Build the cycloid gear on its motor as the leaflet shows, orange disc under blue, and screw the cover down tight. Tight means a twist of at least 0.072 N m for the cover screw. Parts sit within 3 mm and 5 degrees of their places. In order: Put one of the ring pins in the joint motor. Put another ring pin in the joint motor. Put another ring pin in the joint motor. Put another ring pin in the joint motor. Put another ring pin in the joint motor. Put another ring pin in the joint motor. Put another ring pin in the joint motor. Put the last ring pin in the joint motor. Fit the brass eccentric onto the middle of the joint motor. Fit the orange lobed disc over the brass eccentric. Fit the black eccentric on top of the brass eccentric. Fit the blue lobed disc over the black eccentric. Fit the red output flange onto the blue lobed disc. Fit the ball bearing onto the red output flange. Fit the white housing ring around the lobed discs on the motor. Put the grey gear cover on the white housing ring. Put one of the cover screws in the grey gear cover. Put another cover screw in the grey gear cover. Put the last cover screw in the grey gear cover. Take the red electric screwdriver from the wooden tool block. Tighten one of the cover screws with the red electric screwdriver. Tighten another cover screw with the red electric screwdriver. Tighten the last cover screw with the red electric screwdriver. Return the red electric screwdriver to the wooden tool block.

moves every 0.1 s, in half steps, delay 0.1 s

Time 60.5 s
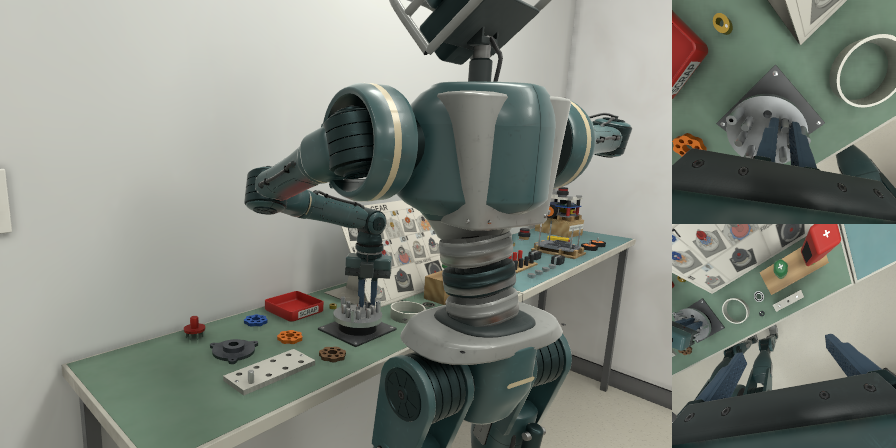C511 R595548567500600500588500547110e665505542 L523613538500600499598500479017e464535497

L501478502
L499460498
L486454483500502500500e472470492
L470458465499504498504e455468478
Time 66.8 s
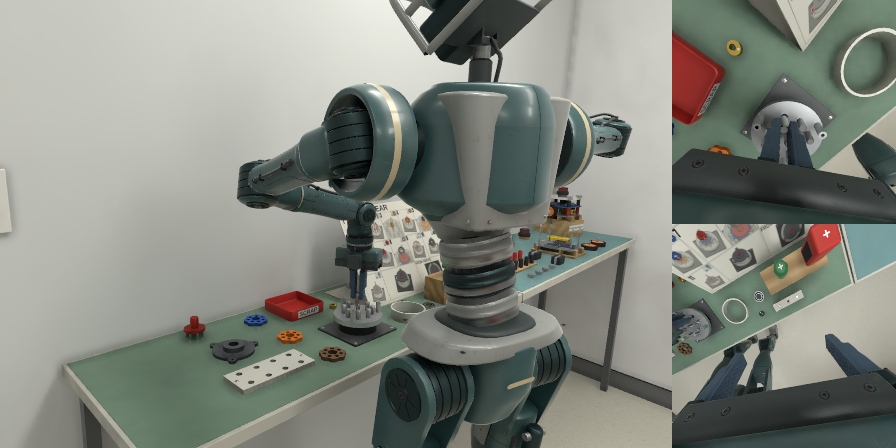C511 R595548567500600500588500547110e665505542 L517608541500600500593500462011e461532495

L502526499
L500520500
hold
hold
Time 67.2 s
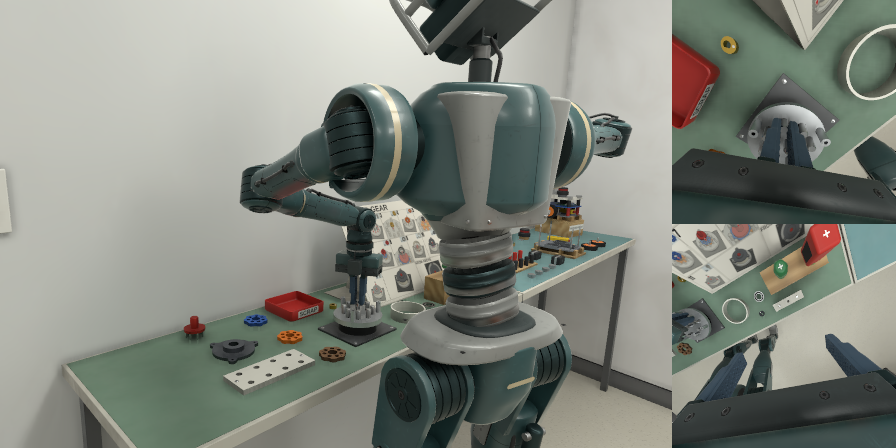C511 R595548567500600500588500547110e665505542 L517612541500600499593499463011e462535495

hold
L499502498500500500514
L499502498500500500507
L500502500
hold
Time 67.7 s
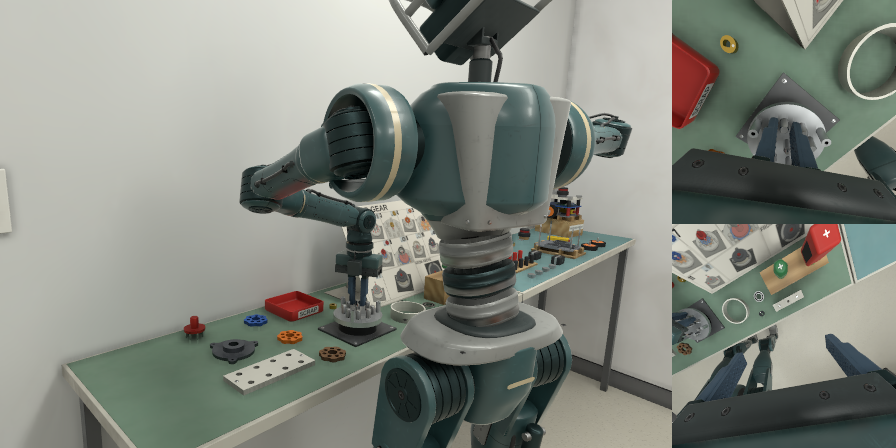C511 R595548567500600500588500547110e665505542 L517612541500600499593499463018e462535495

L500490500
L500470500
L492464512500508500500
L482476531500520500500
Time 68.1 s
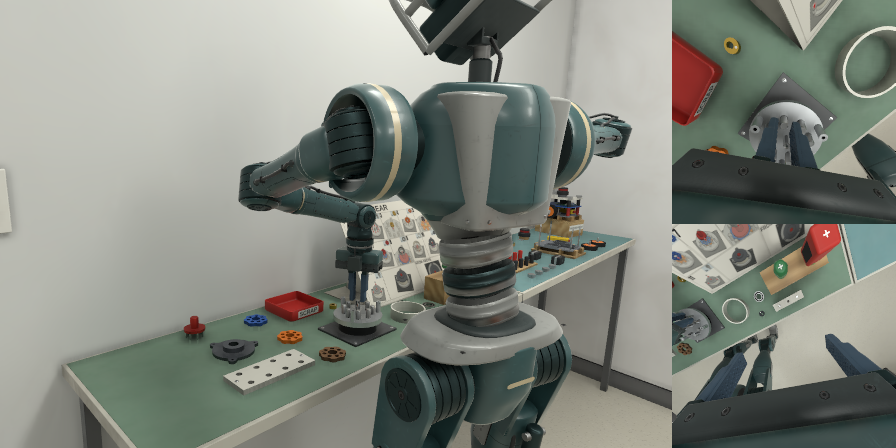C511 R595548567500600500588500547110e665505542 L517608541500600499592499462018e461534495

L469498553500528500522
L461520571501532502500
L455532579501534502500e534504521
L455534579501532502500
